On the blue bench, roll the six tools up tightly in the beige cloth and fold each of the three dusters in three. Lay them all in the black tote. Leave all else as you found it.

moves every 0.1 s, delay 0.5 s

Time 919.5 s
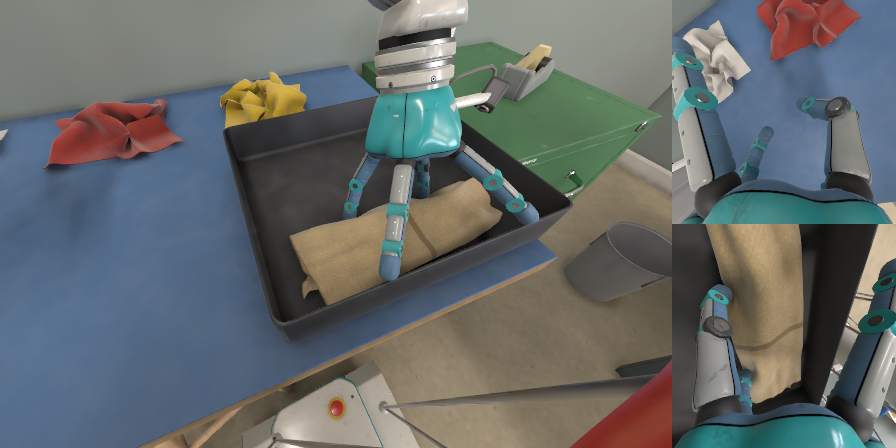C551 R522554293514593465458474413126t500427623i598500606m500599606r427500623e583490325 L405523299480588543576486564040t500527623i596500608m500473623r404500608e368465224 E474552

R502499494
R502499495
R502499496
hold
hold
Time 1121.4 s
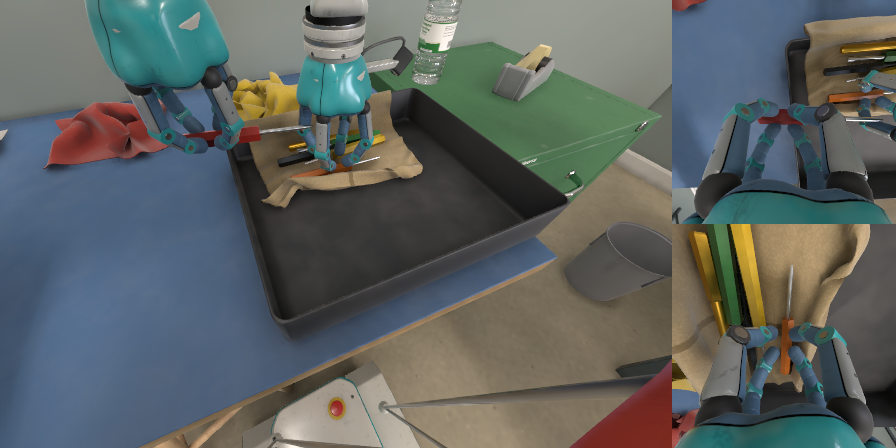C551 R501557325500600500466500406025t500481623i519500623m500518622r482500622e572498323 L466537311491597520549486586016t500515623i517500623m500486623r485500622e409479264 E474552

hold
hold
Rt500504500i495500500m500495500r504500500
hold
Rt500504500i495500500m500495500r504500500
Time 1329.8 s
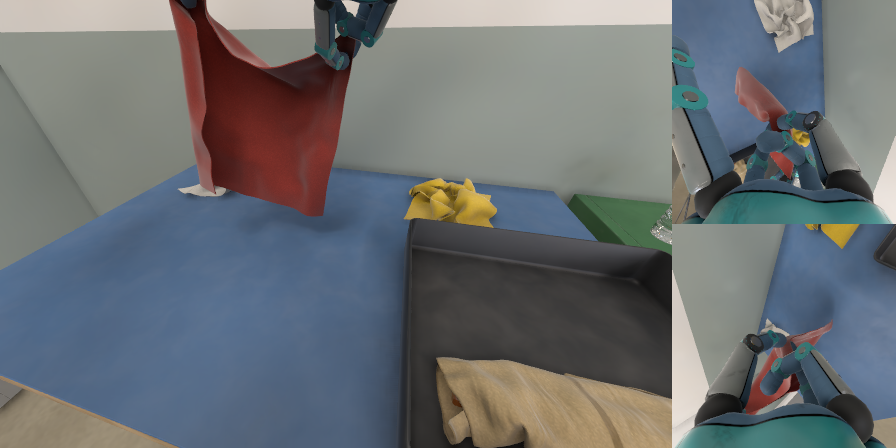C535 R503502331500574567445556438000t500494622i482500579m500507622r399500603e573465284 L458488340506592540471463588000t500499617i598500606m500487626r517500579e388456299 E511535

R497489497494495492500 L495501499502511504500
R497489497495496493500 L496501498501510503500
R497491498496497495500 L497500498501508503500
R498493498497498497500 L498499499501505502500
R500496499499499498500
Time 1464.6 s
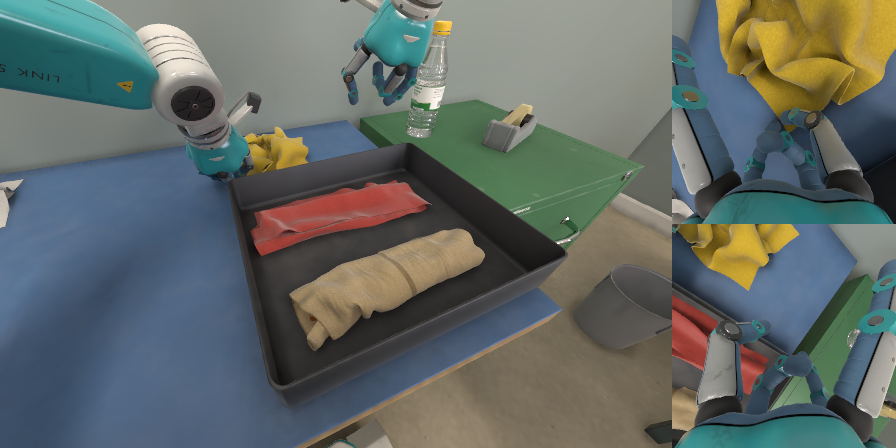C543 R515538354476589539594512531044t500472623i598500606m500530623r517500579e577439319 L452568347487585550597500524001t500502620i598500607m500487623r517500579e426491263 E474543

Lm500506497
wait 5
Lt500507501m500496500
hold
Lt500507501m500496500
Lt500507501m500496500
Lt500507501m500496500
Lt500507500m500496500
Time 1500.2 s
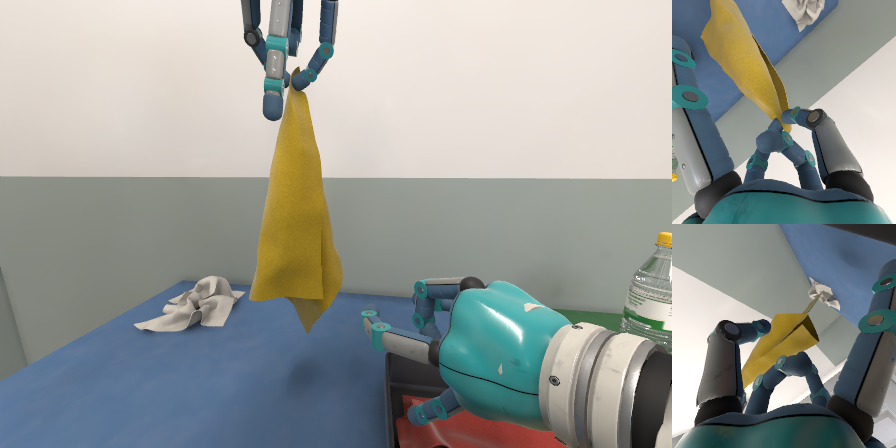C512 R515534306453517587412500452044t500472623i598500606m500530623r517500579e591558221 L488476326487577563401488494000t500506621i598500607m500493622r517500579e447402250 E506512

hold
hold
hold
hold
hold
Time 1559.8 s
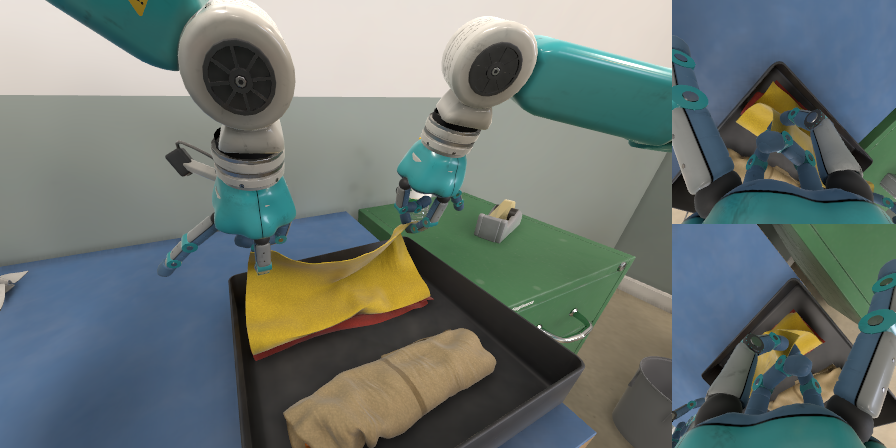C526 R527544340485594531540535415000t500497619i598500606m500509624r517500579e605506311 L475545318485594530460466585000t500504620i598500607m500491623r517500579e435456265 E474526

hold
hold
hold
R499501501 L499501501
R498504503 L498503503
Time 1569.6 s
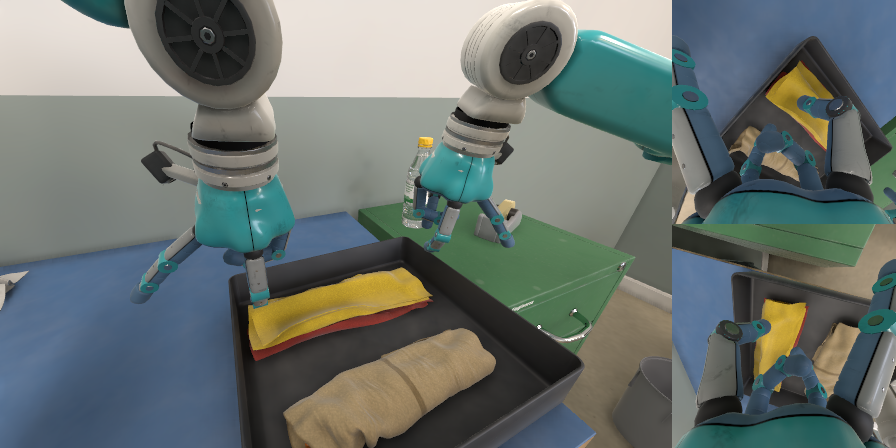C526 R532543329489597522482520404035t500472623i598500606m500520623r517500579e607510308 L477543305489597522459476588036t500528623i598500607m500478624r517500579e431451263 E474526

E544496
E577492
E608489
E628487
E636487
R500498499 E630487
E610489
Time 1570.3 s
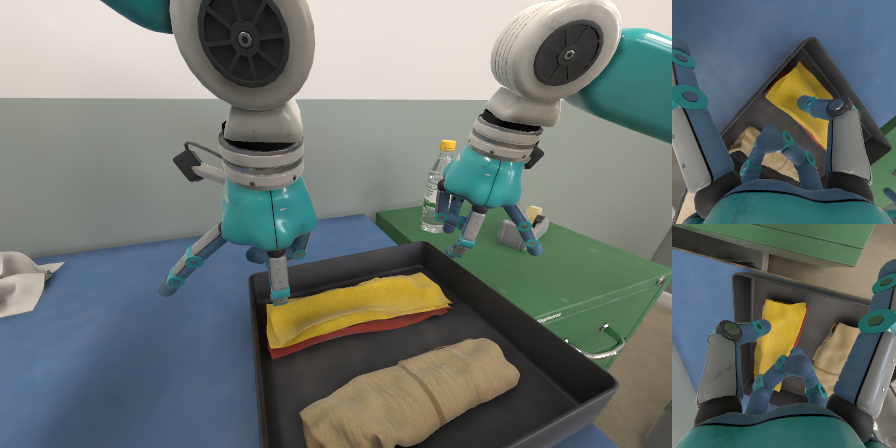C526 R539544327491597523476520405035t500472623i598500606m500520623r517500579e612510301 L482543307491597523465476590036t500528623i598500607m500478624r517500579e434451268 E483525

E578492
E544496
hold
hold
hold
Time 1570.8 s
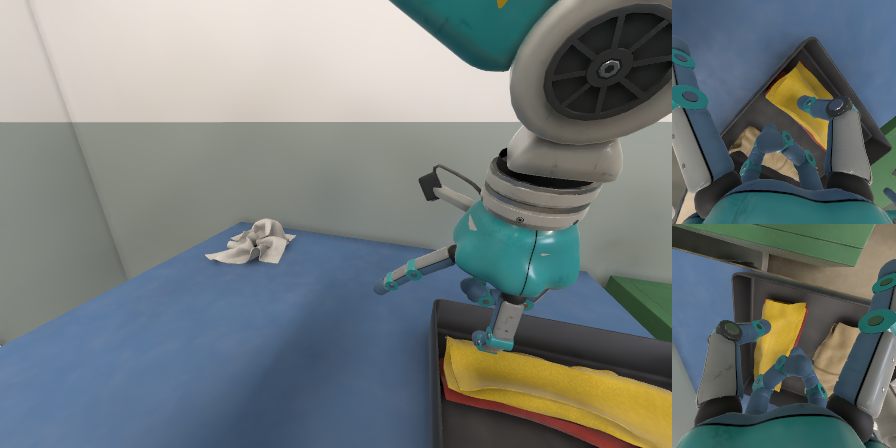C522 R590549284507597524422520440035t500472623i598500606m500520623r517500579e631515219 L534548304507597524528476593036t500528623i598500607m500478624r517500579e471457303 E523521

hold
hold
hold
L496495505501503502500
L491491511503506504500
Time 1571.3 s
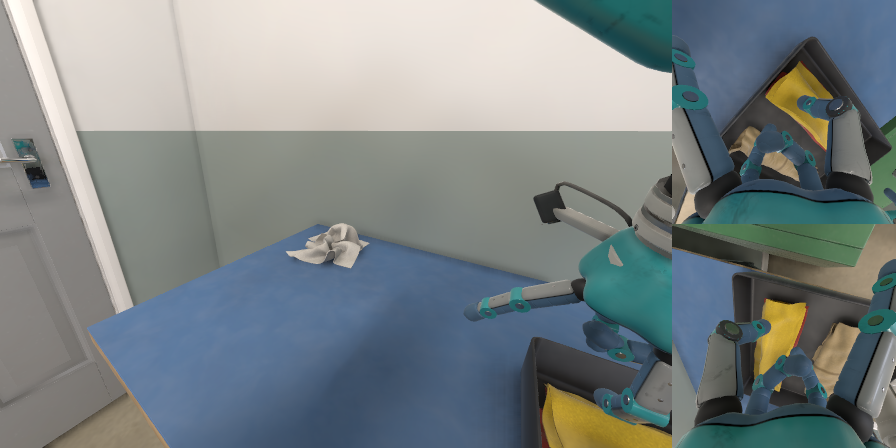C520 R604544253513597521409520464035t500472623i598500606m500520623r517500579e625511179 L555544288513597521553476581036t500528623i598500607m500478624r517500579e495452304 E532520

L487487518504509506500
L484484524505512509500
L481482527505513510500
L480483529505513509500
L481488529505513509500
L482494527505513509500
L484498525506513509500
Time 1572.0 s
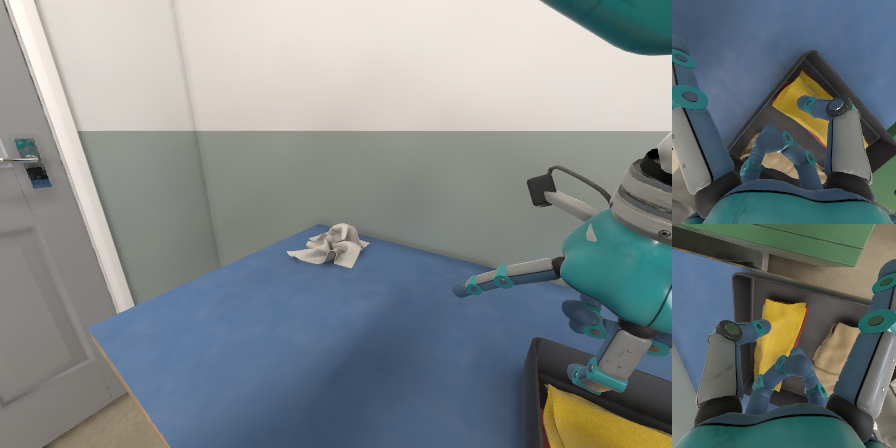C520 R604544253514597521409520464035t500472623i598500606m500520623r517500579e625511178 L551540294508597524563476574036t500528623i598500607m500478624r517500579e491448307 E532520

L484501525506513510500
L483502526505513510500
L482502528505513509500
L481503529505513509500
L482503528505513509500
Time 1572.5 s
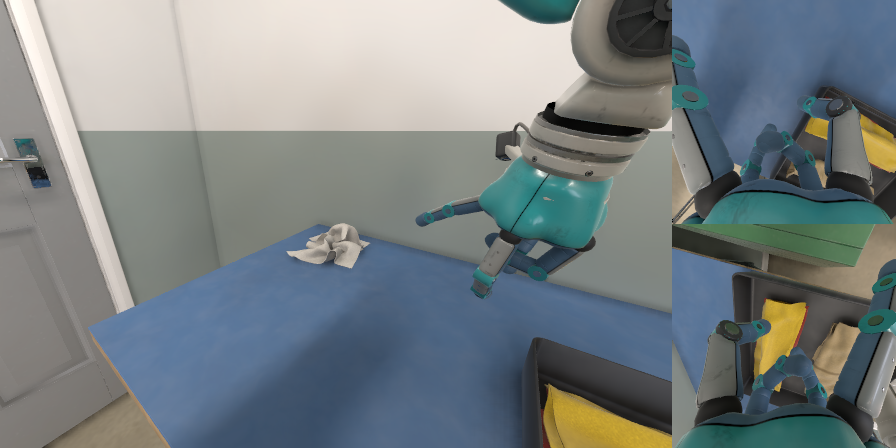C520 R604544253514597521409520464035t500472623i598500606m500520623r517500579e625511178 L540534311498594534585484550036t500528623i598500607m500478624r517500579e484444312 E532520

L482503528505513509500
L482503527506513509500
L483503526506513509500e495498502
L484504525505513509500
L484508529505512509500
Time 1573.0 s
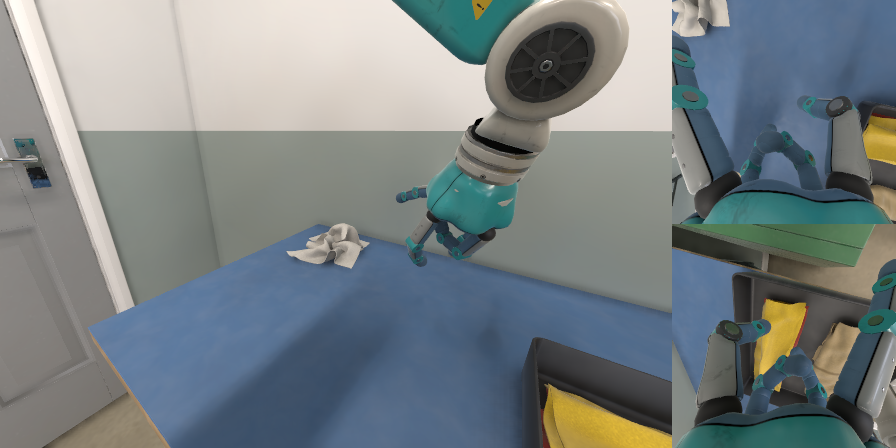C520 R604544253514597521409520464035t500472623i598500606m500520623r517500579e625511178 L531536326491590543596495529036t500528623i598500607m500478624r517500579e479444316 E532520

L484515534505512509500
L485520537505513508500e492520512
L487522537505513508500e489527515
L488522534505512508500e486531516
L489519530504510507500e489527512
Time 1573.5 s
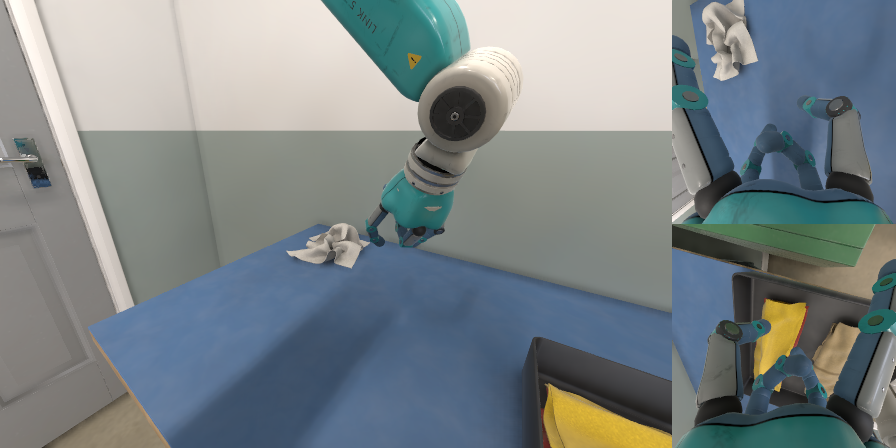C520 R604544253513597521409520464035t500472623i598500606m500520623r517500579e625511178 L522539341489583555599511504036t500528623i598500607m500478624r517500579e475445319 E532520

L491514523503508506500e490522509
L494509516503506504500e491517507
L497504508e494510504
L499501502
L500499499500501500500
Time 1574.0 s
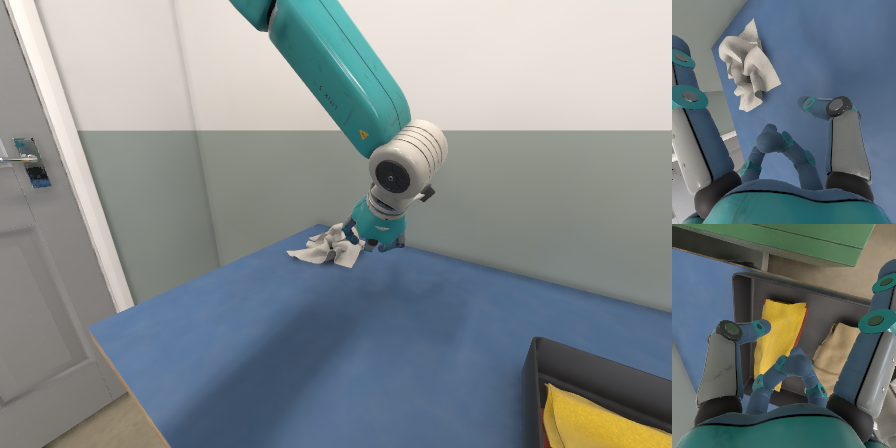C520 R604544253514597521409520464035t500472623i598500606m500520623r517500579e625511178 L514550361489576564595527484036t500528623i598500607m500478624r517500579e470458326 E532520

hold
L498498500
L495500504499500497500
L490501509497501494500
L484503515495502491500
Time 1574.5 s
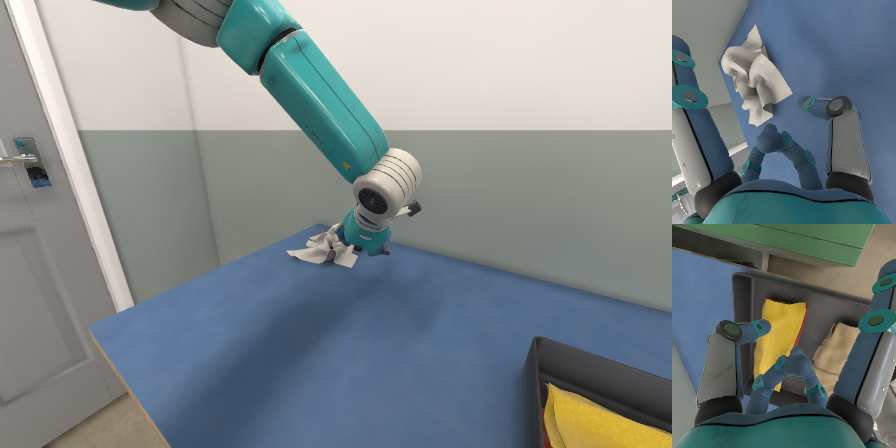C520 R604544253513597521409520464035t500472623i598500606m500520623r517500579e625511178 L512554368490573567592533477036t500528623i598500607m500478624r517500579e467463328 E532520

L479505519494503489500
L478506520493504488500
L479505520493504487500
L482507520495503489500
L487510518496502492500
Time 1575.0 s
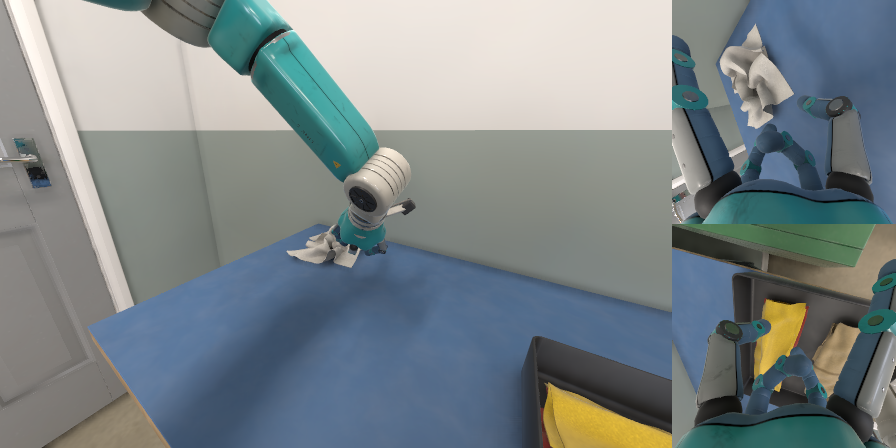C520 R604544253513597521409520464035t500472623i598500606m500520623r517500579e625511178 L508555372498576564594524475036t500528623i598500607m500478624r517500579e459463330 E532520

L495514516498502495500
L501516515499501498500e509515501
L503515511
L503510507
L501505503
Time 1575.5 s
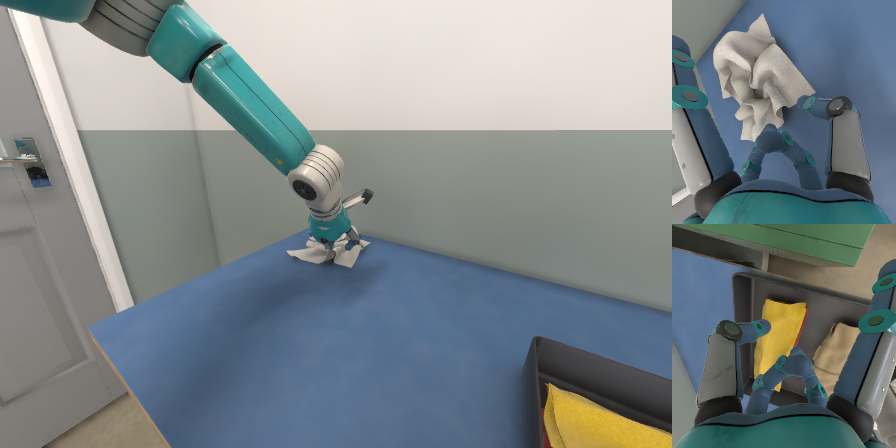C520 R604543253514597521409520464035t500472623i598500606m500520623r517500579e625511178 L498560383517581555595502467036t500528623i598500607m500478624r517500579e442466334 E532520

hold
hold
Lt500493501m500504501
hold
Lt500493501m500504500
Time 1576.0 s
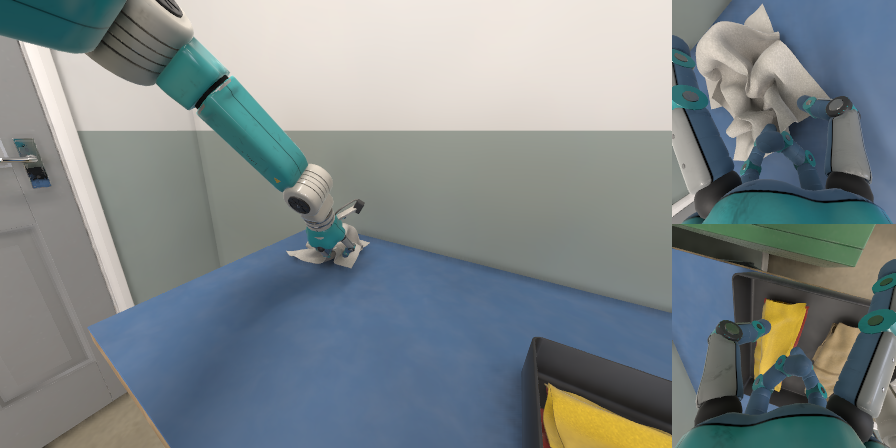C520 R604544253514597521409520464035t500472623i598500606m500520623r517500579e625511178 L499568389519582555594500467036t500528623i598500607m500478624r517500579e445472334 E532520

Lt500493501m500506499
Lt500493500m500506498
Lt500492499m500506498
Lt500490497m500506498
Lt500490497m500506498
Lt500490496m500506498
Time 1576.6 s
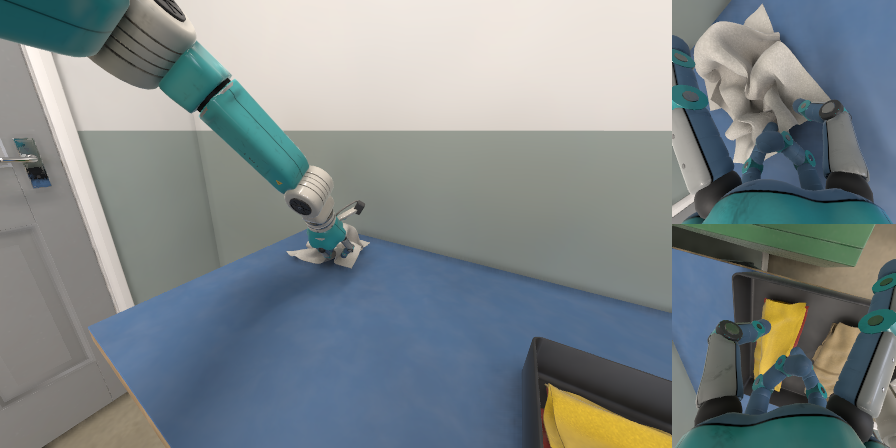C520 R604544253514597521409520464035t500472623i598500606m500520623r517500579e625511178 L499568389519582555594500467023t500520624i598500607m500483624r517500579e445472334 E532520

Lt500490494m500506498
Lt500493496m500506498
hold
hold
Lm500507497
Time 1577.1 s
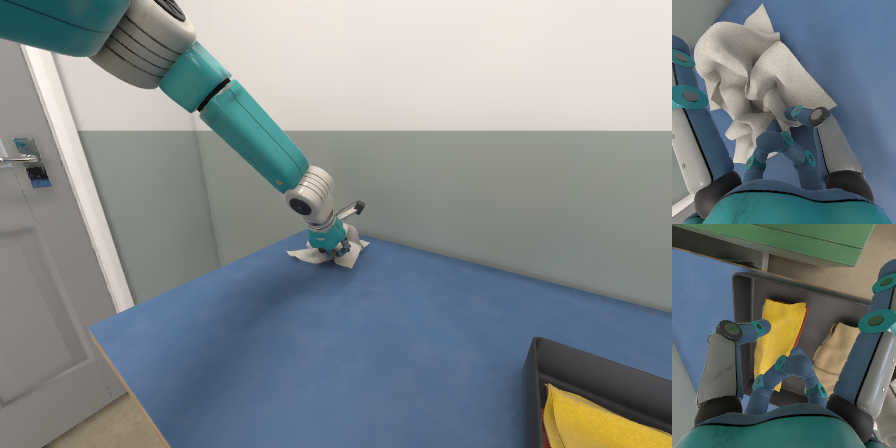C520 R604544253514597521409520464035t500472623i598500606m500520623r517500579e625511178 L499568389519582555594500467003t500507622i598500607m500491622r517500579e445472334 E532520

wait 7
L500490498
L500479496
L500468494e487481500
L501461491e483478499
L502458489e487473497
L504458487
L506459485501501499500
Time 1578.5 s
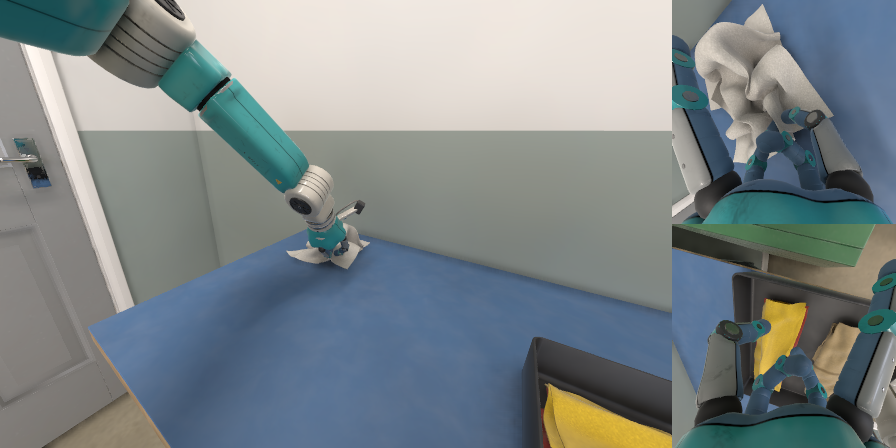C520 R604544253514597521409520464035t500472623i598500606m500520623r517500579e625511178 L500563388519581555594500467001t500505621i598500607m500491622r517500579e444469334 E532520

L507460484502502498500
L506461483502502498500
L507461483501502499500e493475492
L508461482501502499500e495475491
L508461482501502499500e494478491
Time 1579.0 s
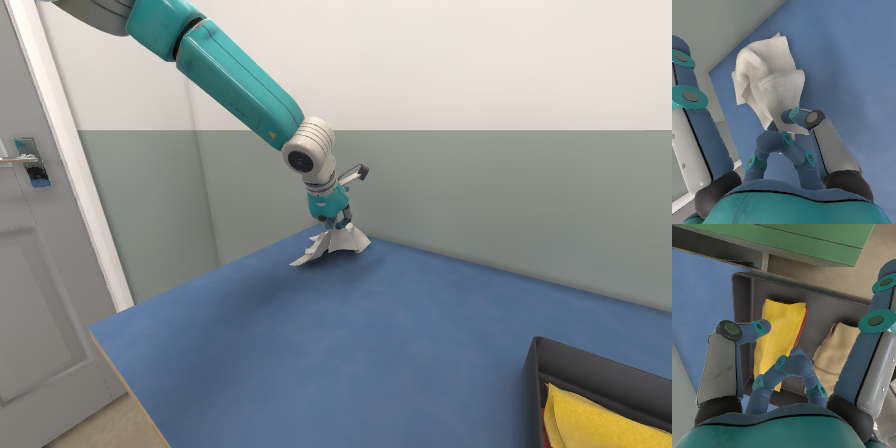C520 R604544253513597521409520464035t500472623i598500606m500520623r517500579e625511178 L501544383520581555594500466001t500505621i598500607m500491622r517500579e437455332 E532520

L507461483501502498500e493480491
L508461482501502498500
L509462481501502499500
L510463480501502499500
L512464479501501498500
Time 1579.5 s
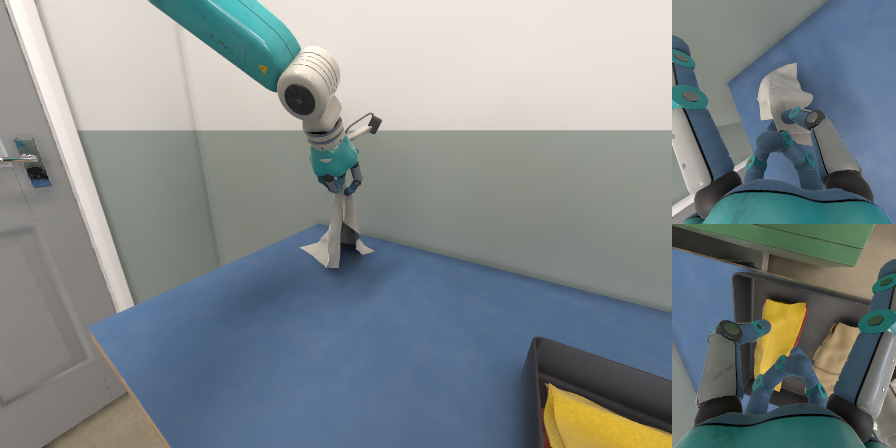C520 R604544253514597521409520464035t500472623i598500606m500520623r517500579e625511178 L506523373525579556593498462001t500505621i598500607m500491622r517500579e432442328 E532520

L513466478501501499500e504482490
L514467476501501499500e507481489
L516469475501501499500
L516469475501501499500
L516469475501501499500
